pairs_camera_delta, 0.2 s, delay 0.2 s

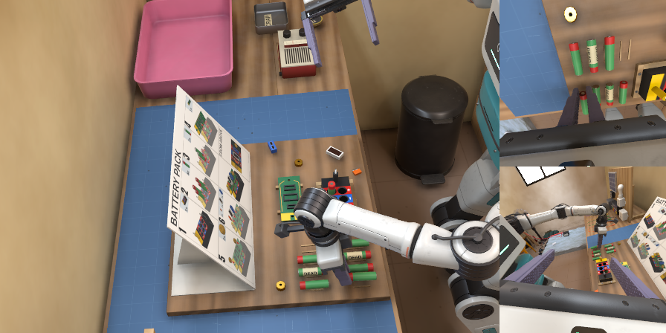R 217 -264 1415, 17 94 -30, -86 29 41, 128. L 209 240 1379, 34 62 70, -1 -75 67, 17. Base. Camera 1266, -9 -66 -75

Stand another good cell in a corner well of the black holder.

R: position x=+0 y=+0 z=+0 | L: position x=-13 y=-82 z=-56 rotation rx=+2.9 ry=-2.7 rz=+16.9 grip=-17 | base forward=+0 left=+0 turn_left=+0.0
